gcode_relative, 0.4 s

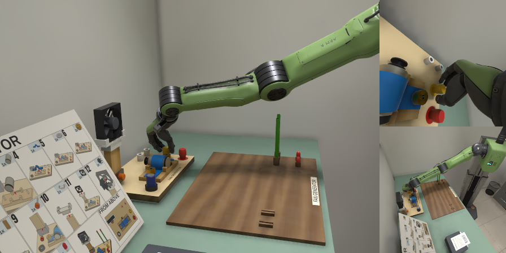R 353 -739 54, -43 -6 -90, 14 -99 0, 32, tips 15 23 124, 24 70 125, 6 70 125, -10 40 66. Base. Camera 998 148 428, -62 -74 -27, -76 65 -3

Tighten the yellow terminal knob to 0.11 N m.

G91 G1 X0.3 Y0.8 Z-0.3 A-1.0 B4.8 C8.9 S24.7
M100 (thumb) 0.3 3.6 1.0
M100 (index) 0.0 -2.9 1.0
M100 (middle) 0.1 -4.9 0.8
